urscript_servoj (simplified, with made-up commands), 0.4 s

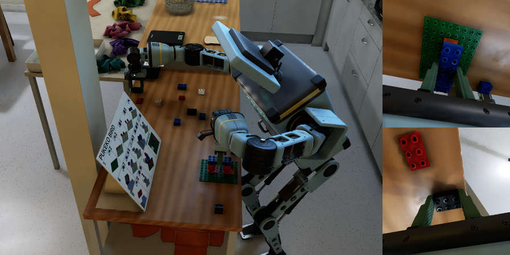R joints 110 63 -75 50 82 -90 -78, 544 -634 19, -1 -1 -100, 91 -42 -1, 46. L joints 141 26 -105 127 101 -75 73, 361 72 74, -1 1 -100, -43 -90 -1, 30. Torso joints 329. Base. Camera 883 1119 1164, -28 -73 -62, -94 34 1
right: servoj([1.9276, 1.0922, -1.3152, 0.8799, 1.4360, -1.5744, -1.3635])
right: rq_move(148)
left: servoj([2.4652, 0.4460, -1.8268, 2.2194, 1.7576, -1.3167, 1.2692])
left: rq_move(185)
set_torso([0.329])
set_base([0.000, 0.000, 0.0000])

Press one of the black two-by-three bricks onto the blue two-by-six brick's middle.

right: rq_move(169)
left: servoj([2.4631, 0.4527, -1.8300, 2.2311, 1.7481, -1.3121, 1.2752])
left: rq_move(255)
set_base([0.000, 0.000, -0.0001])
